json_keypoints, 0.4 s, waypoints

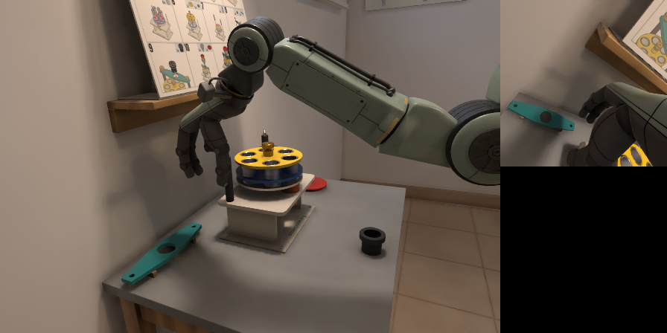R 688 -139 184, 2 -3 -100, 83 -55 3, 62, tips 19 16 149, 31 97 150, 8 97 150, -13 49 79. Camera 500 439 397, 17 -93 -32, -99 -15 -6
{"arm": {"points": [685.9, -135.0, 304.1, 653.9, -115.9, 182.8, 722.4, -161.1, 185.4], "thumb": [19.4, 15.5, 148.8], "index": [30.6, 96.6, 149.7], "middle": [7.8, 96.8, 150.0], "ring": [-13.4, 48.5, 79.4]}}

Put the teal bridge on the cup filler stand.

{"arm": {"points": [732.1, -137.3, 229.9, 689.4, -118.3, 109.1, 778.1, -158.6, 110.7], "thumb": [19.4, 8.2, 148.8], "index": [30.7, 104.2, 149.7], "middle": [7.8, 104.4, 150.0], "ring": [-13.4, 48.5, 79.5]}}
